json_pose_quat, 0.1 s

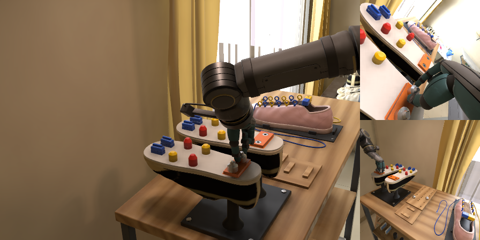R 481 184 180, 1 0 -100, -4 -100 0, 10, tips 14 23 105, 14 54 105, 5 38 52. Base. Camera 169 876 612, 50 -76 -42, -85 -53 -6
{"arm": {"position": [0.481, 0.184, 0.180], "rotation": [0.001, 1.000, -0.019, 0.003], "gripper": 0.010, "thumb": [0.014, 0.023, 0.105], "index": [0.014, 0.054, 0.105], "middle": [0.005, 0.038, 0.052]}, "base": [0.000, 0.000, 0.000]}

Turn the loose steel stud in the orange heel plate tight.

{"arm": {"rotation": [0.000, 0.975, 0.224, 0.003], "gripper": 0.012, "thumb": [0.014, 0.022, 0.104], "index": [0.014, 0.057, 0.105], "middle": [0.005, 0.037, 0.053]}}
